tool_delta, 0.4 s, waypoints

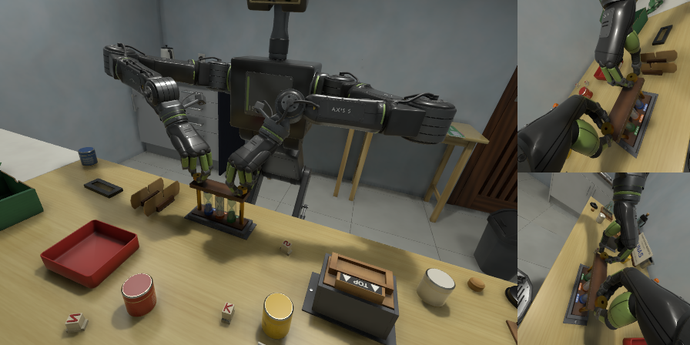R -139 332 581, -1 100 1, 76 1 -65, 17, tips 15 30 124, 24 62 125, 6 63 125, -10 42 56, -22 42 51. L -16 331 529, -1 100 2, 84 0 55, 17, tips 14 -32 123, 24 -65 125, 5 -62 124, -10 -43 56, -22 -42 51. Base. Camera 466, 3 48 88, 100 -7 0

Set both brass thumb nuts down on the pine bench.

R500500501499500413485t501521493i498492497m500490496r500500500l501499500 L499499503499498413485t504481494i498510497m500506498r500500500l500500500 B500500500
